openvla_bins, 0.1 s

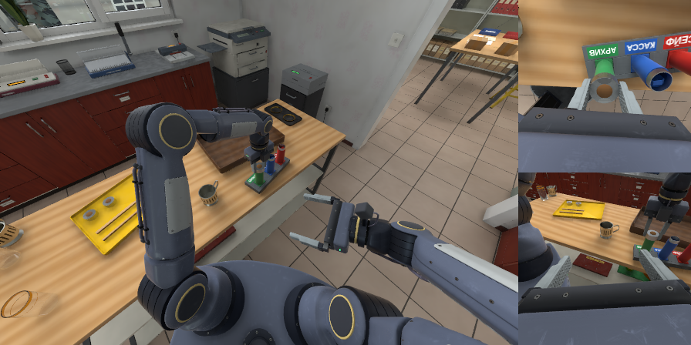R 118 119 475, -82 -11 56, 42 -77 47, 110. L 0 -23 734, 0 62 78, 78 -49 39, 44. Base. Camera 685, 0 -63 -78

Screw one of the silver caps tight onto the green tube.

128 128 128 128 128 128 255 128 128 128 128 155 160 79 128 128 128
